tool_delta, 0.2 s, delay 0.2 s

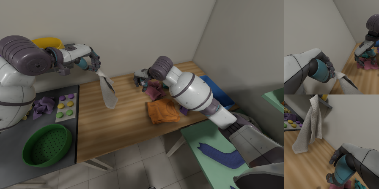R -7 524 484, -3 100 4, -58 -5 81, 36, tips 21 29 153, 30 86 155, 6 86 155. L -234 343 442, 12 94 33, -35 35 -87, 0, tips 25 -57 152, 30 -76 153, 8 -66 156. Base. Head -7 51. Camera 694, 0 78 63, 100 0 0

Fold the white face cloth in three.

R500500500500500500501t499499500i500500500m500500500 L501498498501499499500t501471485i499517493m499515492 B500500500
